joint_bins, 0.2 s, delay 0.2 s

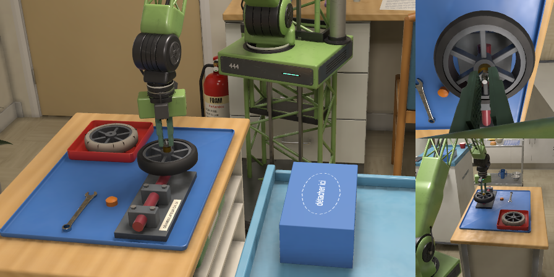R joints -8 40 107 0 33 156, 825 105 848, 0 0 -100, -53 85 0, 12. Torso joints 576. Base. Camera 2039 1010 1600, -75 -49 -44, -52 85 -6

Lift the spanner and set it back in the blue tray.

128 128 128 128 128 130 23 128 128 128 128
